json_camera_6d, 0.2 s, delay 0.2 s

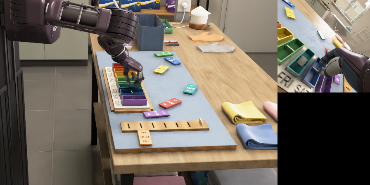R -23 -36 1743, -5 91 41, 98 -2 17, 10, tips 13 28 104, 20 50 105, 6 50 105, -8 35 54, -18 32 49. Base. Camera 773, 5 -91 -41
{"arm": {"position": [-0.023, -0.036, 1.743], "rotation": [-0.168, -0.408, 0.897, 0.985, -0.023, 0.174], "gripper": 0.010, "thumb": [0.013, 0.028, 0.104], "index": [0.020, 0.050, 0.105], "middle": [0.006, 0.050, 0.105], "ring": [-0.008, 0.035, 0.054], "little": [-0.018, 0.032, 0.049]}, "base": [0.000, 0.000, 0.000]}

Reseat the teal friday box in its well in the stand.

{"arm": {"position": [-0.023, -0.035, 1.743], "rotation": [-0.168, -0.408, 0.897, 0.984, -0.022, 0.174], "gripper": 0.010, "thumb": [0.013, 0.029, 0.104], "index": [0.020, 0.050, 0.105], "middle": [0.006, 0.051, 0.105], "ring": [-0.008, 0.034, 0.055], "little": [-0.018, 0.033, 0.050]}, "base": [0.000, 0.000, 0.005]}
